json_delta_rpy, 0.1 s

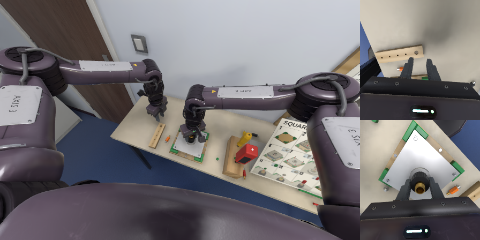R 429 2 71, 0 0 -100, -54 84 0, 41. L 514 189 99, 0 0 -100, 93 -37 0, 30. Base. Camera 130 12 640, 58 9 -81, 16 -99 0

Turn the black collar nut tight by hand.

{"right": {"grip": 0.47}}
